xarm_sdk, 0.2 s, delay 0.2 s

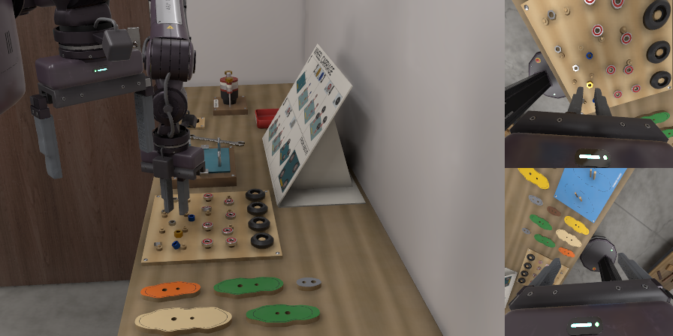R 374 -263 312, 0 0 -100, -74 -68 0, 110. L 389 84 63, -1 0 -100, 94 -34 -1, 21. Base. Camera 589 -914 571, -5 92 -39, 100 4 -2
right.set_servo_cartesian([373.6, -263.5, 311.6, 179.8, -0.1, -47.4])
right.set_gripper_position(850)
left.set_servo_cartesian([388.6, 84.3, 63.2, -179.6, -0.1, 70.0])
left.set_gripper_position(161)
base.move(0.0, 0.0, 0.0)

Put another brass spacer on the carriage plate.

right.set_servo_cartesian([373.3, -262.2, 312.0, 179.8, -0.1, -47.4])
left.set_servo_cartesian([389.2, 78.8, 40.8, -180.0, -0.3, 66.5])
base.move(-0.2, 0.1, 0.0)
